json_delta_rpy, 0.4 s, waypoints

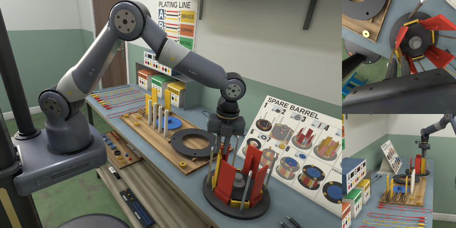R 439 -400 181, 0 0 -100, 71 -70 0, 13. Base. Camera -72 -756 605, 56 70 -45, 79 -61 4

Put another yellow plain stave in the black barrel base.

{"arm": {"position": {"x": 13.1, "y": 65.8, "z": 50.0}, "rotation": {"roll": -0.4, "pitch": 0.2, "yaw": 0.4}, "grip": 0.14}, "base": {"forward": 0.0, "left": 0.1, "turn_left": 0.0}}
